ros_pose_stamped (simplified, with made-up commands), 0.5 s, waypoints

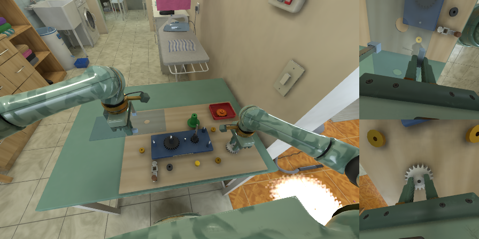R 380 -319 37, 1 0 -100, 100 -2 1, 23. L 439 120 193, -1 0 -100, -100 3 1, 11. Base. Head -10 51. Camera 130 -14 602, 62 -11 -78, -18 -98 0
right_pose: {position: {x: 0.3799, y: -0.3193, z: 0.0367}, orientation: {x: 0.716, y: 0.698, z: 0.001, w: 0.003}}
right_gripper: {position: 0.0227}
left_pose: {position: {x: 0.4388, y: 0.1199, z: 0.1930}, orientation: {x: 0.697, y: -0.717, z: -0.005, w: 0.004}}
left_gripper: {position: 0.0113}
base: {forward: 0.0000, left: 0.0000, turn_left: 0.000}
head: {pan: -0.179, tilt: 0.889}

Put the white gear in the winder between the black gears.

right_pose: {position: {x: 0.3908, y: -0.1904, z: 0.1710}, orientation: {x: 0.716, y: 0.698, z: 0.001, w: 0.004}}
right_gripper: {position: 0.0000}
left_pose: {position: {x: 0.4388, y: 0.1199, z: 0.1938}, orientation: {x: 0.697, y: -0.717, z: -0.004, w: 0.002}}
left_gripper: {position: 0.0002}
base: {forward: 0.0000, left: -0.0001, turn_left: 0.000}
head: {pan: -0.180, tilt: 0.889}
